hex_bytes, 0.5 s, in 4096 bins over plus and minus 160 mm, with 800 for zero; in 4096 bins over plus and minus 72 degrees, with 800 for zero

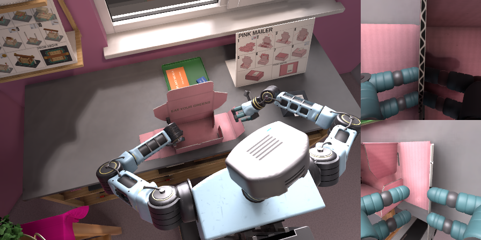R 270 1111 517, -51 85 -13, 82 52 22, 19, tips 19 -20 109, 19 15 105, -19 15 104, -19 -21 109. L -53 1177 436, -6 97 23, 97 0 26, 0, tips 19 6 106, 19 -7 105, -19 -6 107, -19 6 107. Base. Camera 1956, -1 91 42, 100 1 0

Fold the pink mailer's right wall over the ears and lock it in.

8076C28408827FD7FFC438007E780080086082F80086082A8007E78018027F6804800800800FFF800800800800800800800800800800800800800800800
